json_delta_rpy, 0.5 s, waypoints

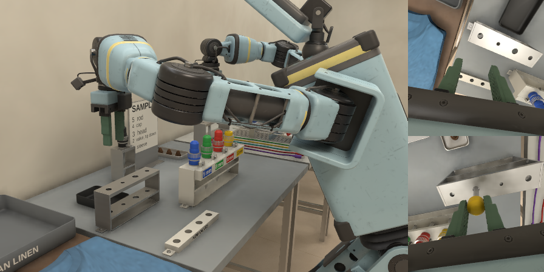R 520 -332 242, -1 0 -100, -15 -99 0, 26. L 557 307 246, 0 0 -100, 1 -100 0, 44. Base. Camera 42 1107 501, 32 -91 -26, -94 -33 2

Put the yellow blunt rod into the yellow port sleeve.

{"right": {"position": {"x": -6.8, "y": 10.2, "z": 139.7}, "rotation": {"roll": -0.2, "pitch": -0.1, "yaw": 0.0}, "grip": 0.17}, "left": {"position": {"x": -0.1, "y": 0.1, "z": 0.0}}, "base": {"forward": -0.1, "left": -0.1, "turn_left": 0.0}}
